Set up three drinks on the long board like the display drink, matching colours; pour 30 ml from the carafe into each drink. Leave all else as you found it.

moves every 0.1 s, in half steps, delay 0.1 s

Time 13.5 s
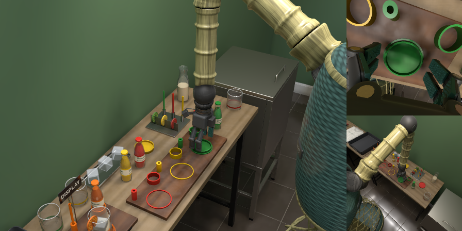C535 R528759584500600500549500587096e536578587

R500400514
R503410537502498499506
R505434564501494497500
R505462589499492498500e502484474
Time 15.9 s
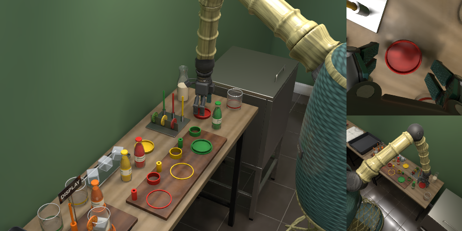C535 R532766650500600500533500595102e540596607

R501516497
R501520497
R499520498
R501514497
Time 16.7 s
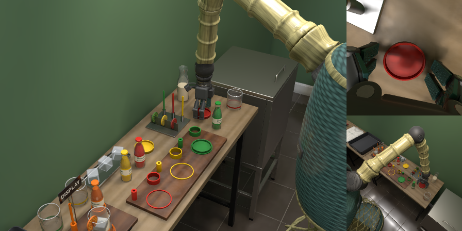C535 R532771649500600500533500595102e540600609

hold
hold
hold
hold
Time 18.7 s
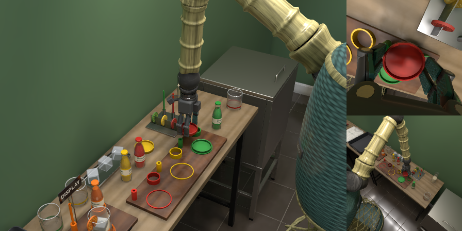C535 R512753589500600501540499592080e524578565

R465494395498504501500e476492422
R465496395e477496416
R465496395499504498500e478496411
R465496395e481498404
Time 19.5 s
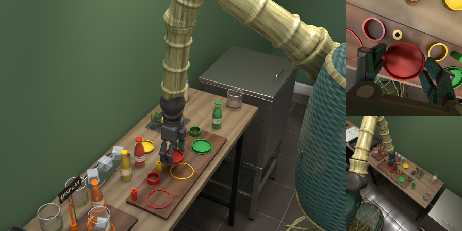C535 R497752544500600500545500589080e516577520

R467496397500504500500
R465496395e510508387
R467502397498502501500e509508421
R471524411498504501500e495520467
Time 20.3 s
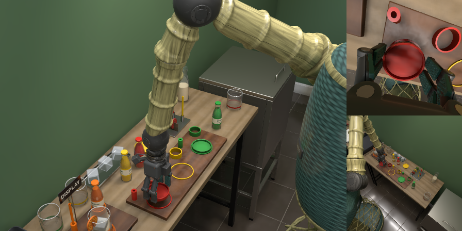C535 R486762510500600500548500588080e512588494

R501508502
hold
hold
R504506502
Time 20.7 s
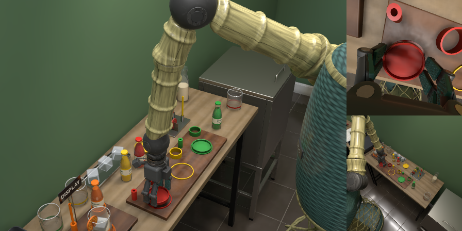C535 R486763510500600500548500587080e512589496

R508516504
R508520504
R504516502
R502510499
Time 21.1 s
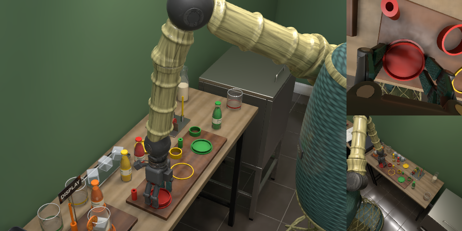C535 R487767511500600500548500587080e509591500

hold
hold
R500500500
hold
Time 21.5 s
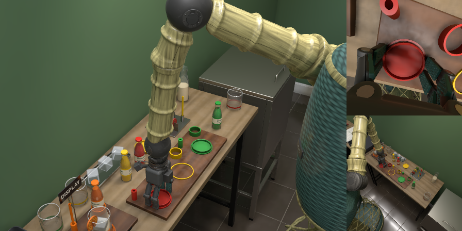C535 R487767511500600500548500587080e509592499

hold
hold
R500500500500500500516
hold
hold
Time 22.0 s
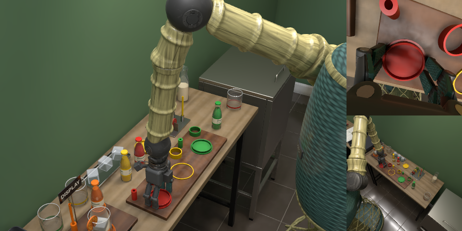C535 R487767511500600500548500587096e509592499

hold
R500490500
R500466500
R503440505
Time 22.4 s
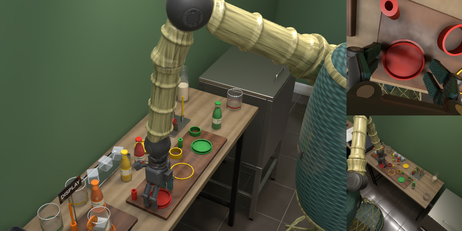C535 R487764511500600500548500587096e511589498

R511418517
R522414536500500500496
R533430560
R543450582
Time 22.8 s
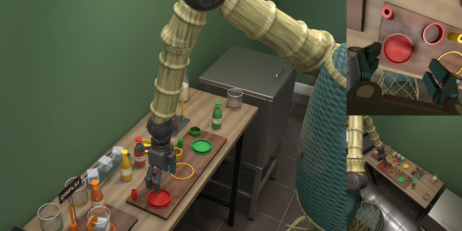C535 R492747519499600500548500587092e520574501

R548472593
R552486598
R553490597
R553490597
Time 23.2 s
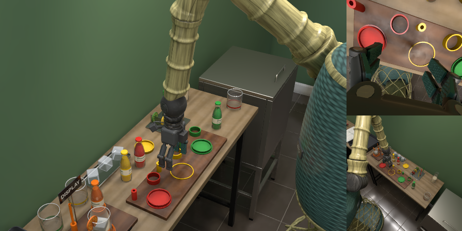C535 R503743540500600500548501588092e523567526

R552490595
R552490598502502499500
R552490595
R553490597
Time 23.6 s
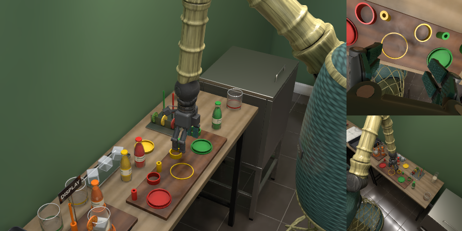C535 R514741560500600499549501587092e529564549

R552488598
R553488597
R552490595e537492562
R551490596e536494557
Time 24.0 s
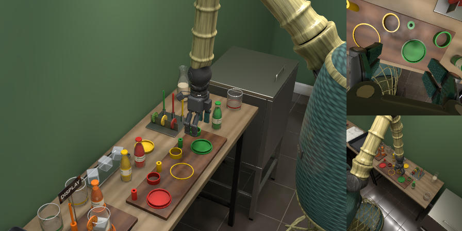C535 R526738582500600499549501587092e539562567

R551488596e539494558
R551488596e544494557
R553490597
R552490598
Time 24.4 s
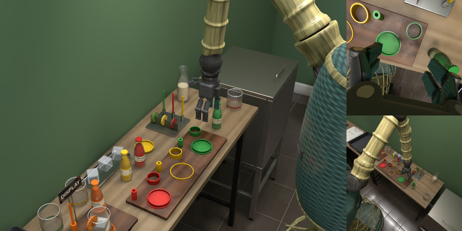C535 R537736603500600499549501587092e549561581

R552488598
R552488595
R552488595
R552488598
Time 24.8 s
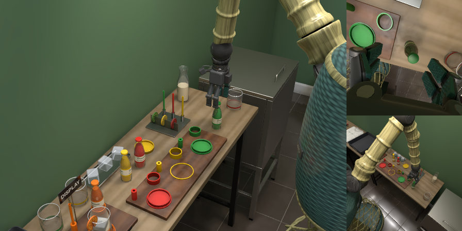C535 R548734624499600499549501587092e560561593

R552488598
R551488596e530508533
R553488597e527510533
R552494595e530516538
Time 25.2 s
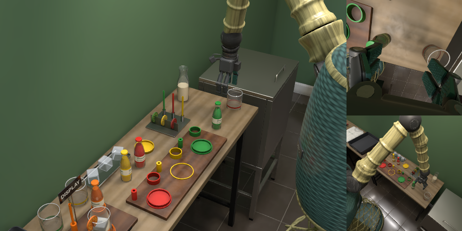C535 R560731645499600499549501587092e569562601

R551508593e533526548
R546528582502500499500e528540556
R535560563
R521576539
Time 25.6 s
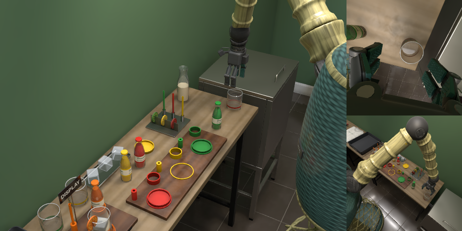C535 R569738663500600499549501587092e575571614

R508570516
R502548503
R498522497
hold
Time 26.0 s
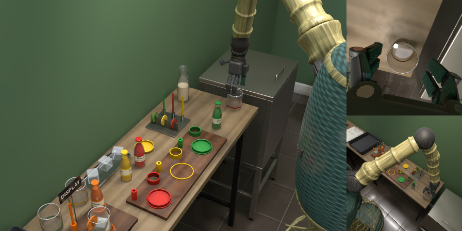C535 R571750666500600499549501587092e576580621

R499494491
hold
hold
hold
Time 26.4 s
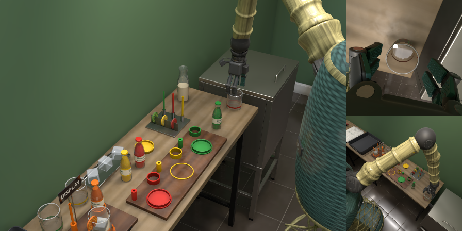C535 R570749665500600500549500587092e576578620

R500498493
R500498493
hold
hold
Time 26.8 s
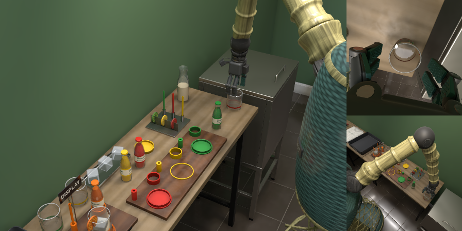C535 R570748664500600500549500587092e576578620

hold
hold
R500524507
R501540504
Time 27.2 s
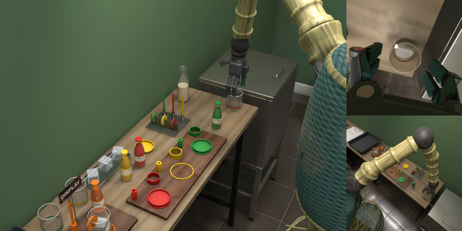C535 R570751665500600500549500587092e576581622

R501546502
R502544499
R501528497
R501512497
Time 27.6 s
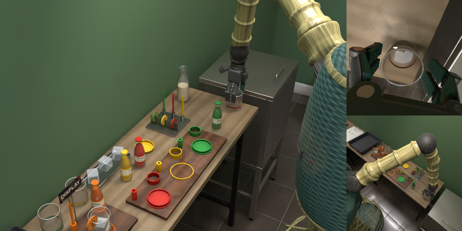C535 R571760665500600499549500587092e576588627

R499500498
hold
R499498496500500500472
hold
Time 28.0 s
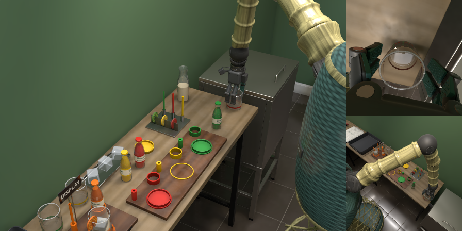C535 R570760665500600500549500587086e576589627

hold
hold
hold
R500498500500500500492
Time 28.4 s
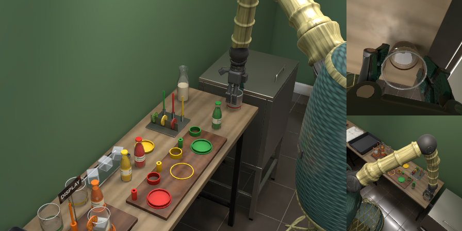C535 R570760665500600500549500587069e576589627

hold
hold
hold
hold
hold
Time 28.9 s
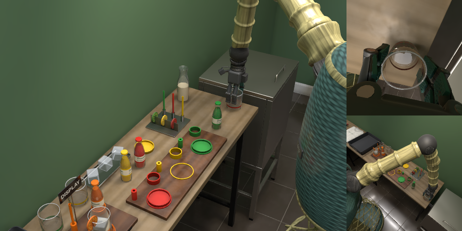C535 R570760665500600499549501587069e576589627

R502500499
R501500502
hold
hold
hold
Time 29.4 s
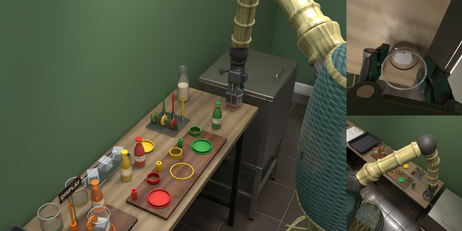C535 R570760666500600499549501587069e576589627

hold
Re511500505
Re520498508
Re524498510
Re523500509
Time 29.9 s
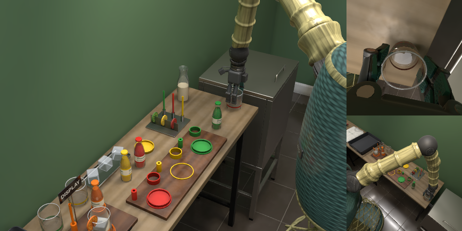C535 R570760666500600499549501587069e579589629

R502488499
R500464500e514470488
R499434498
R499408496
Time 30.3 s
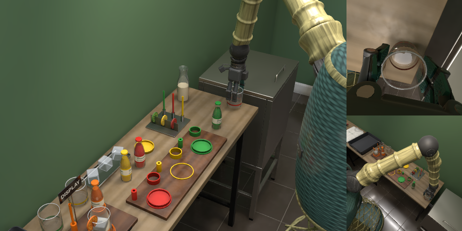C535 R570754666500600499549501587069e583583626

R500392493
R495386486
R488392472
R475404449
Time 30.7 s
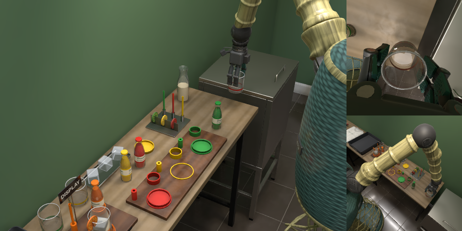C535 R570732665500600499549501587069e585564612

R464428425
R453460409
R447486401
R447500403500500500500
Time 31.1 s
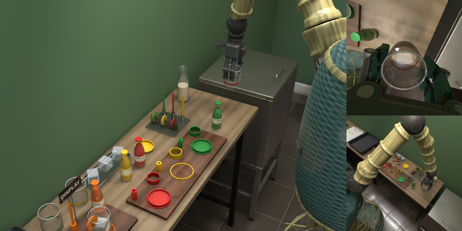C535 R561721647500600500549500587069e578553596

R447506408
R449508414
R451510417
R449512418
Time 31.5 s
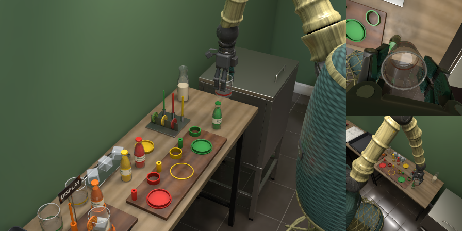C535 R549722626501600501549499587069e568552588

R447508411
R447502401
R449498397
R448498395
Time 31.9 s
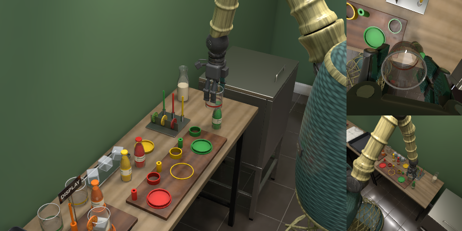C535 R538724606501600500549499587069e558551575

R447500401
R447504408
R448506412e463502435
R449504407e466502431
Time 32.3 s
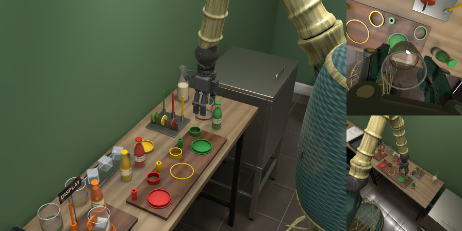C535 R527725585501600501549499587069e548551560

R450500401e466504429
R447500401e471502428
R447502403e475504430
R446504406e476506425
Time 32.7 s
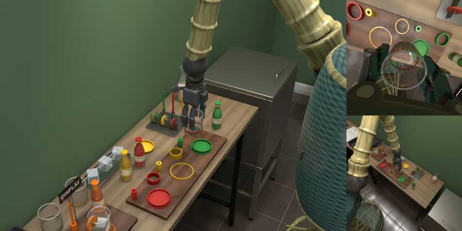C535 R516726564501600501549499587069e541552543

R446502406e478506421
R445500402e480508417
R448500402e482510416
R448502405e485512414
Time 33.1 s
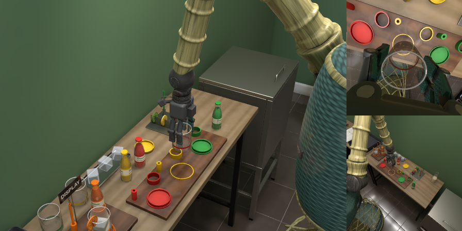C535 R505726543501600501549499587069e535554523

R449502407497500502500e489514416
R446504406e492518416
R449514407e486526422
R452536414e473542436
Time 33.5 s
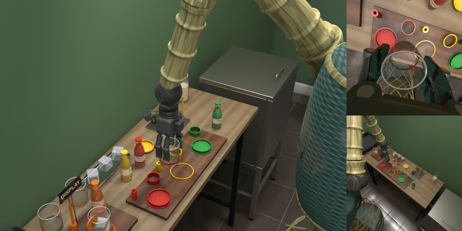C535 R494729522501600500549500587069e533559504

R461560432e457554461
R474582457e444566492
R487584480e442566515
R495570496e454556524
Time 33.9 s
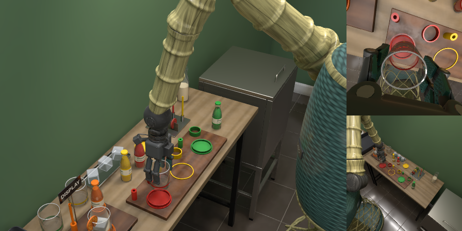C535 R488745512501600500549500587069e522572498

R498544501e469536521
R501520502e485518510
Re498504504
hold
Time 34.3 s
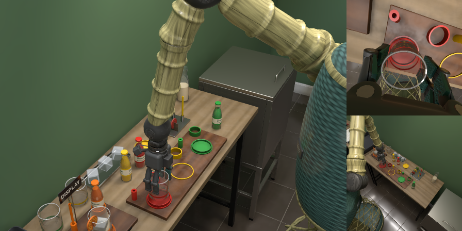C535 R488751512500600500549500587069e518577501

hold
R501508497
R501520494
R501524497
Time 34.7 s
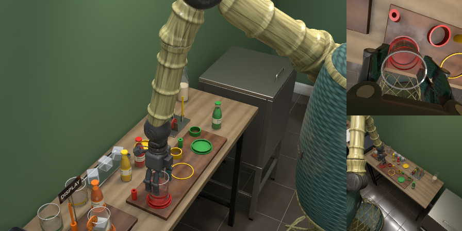C535 R488753511500600500549500587069e517579501

R500520500
R500510500
hold
hold
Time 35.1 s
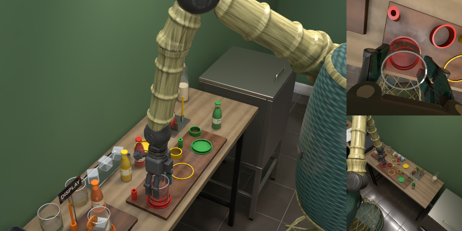C535 R488756511500600500549500587069e515581502

R500498500
hold
hold
hold
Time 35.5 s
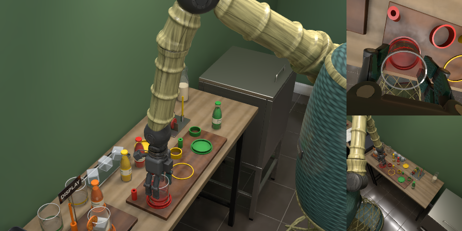C535 R488756512500600500549500587069e515581502

R502500499500500500519
hold
hold
hold
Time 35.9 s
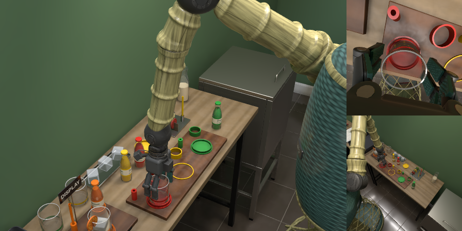C535 R488756511500600500549500587088e515581502

R499490498
R499470498
R498446501
R497422502
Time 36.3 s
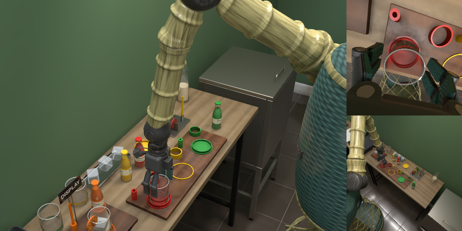C535 R487750511500600500549500587088e519576501

R487412506500498500470
R470420513500492500500
R449438520501484502500
R433466526501474502500
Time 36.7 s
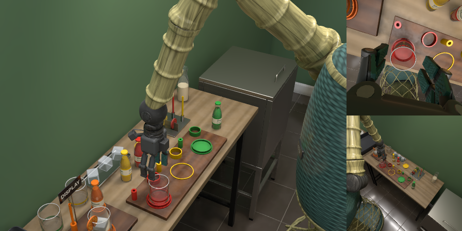C535 R481733514499600500544501590058e528566497

R421486534502468503500
R412502538501466504500
R405508538501464504500e463534542
R406510540501466504500e462538540
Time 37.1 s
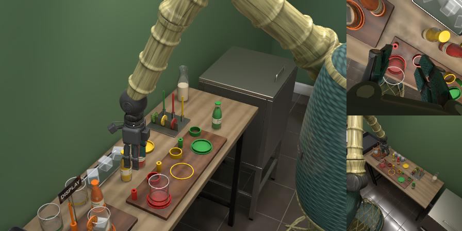C535 R463732522497600500519501598058e522570504

R405510538501466504500
R403508539502466506500
R406510540502466506500
R414516537501466504500
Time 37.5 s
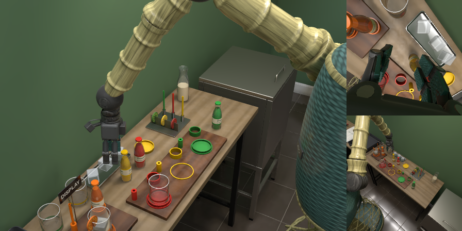C535 R442734530494600499493501600058e515579515

R420526532501468504500
R433542526501472504500
R447560521501480504500
R466580514501490504500
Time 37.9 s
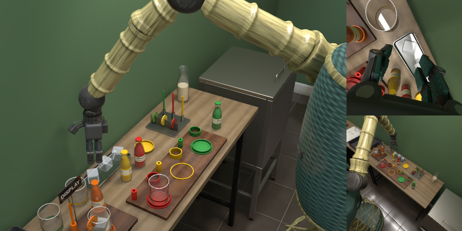C535 R427743536493600498473500596058e507593525

R480584506
R493570500
R502548499
R502520499
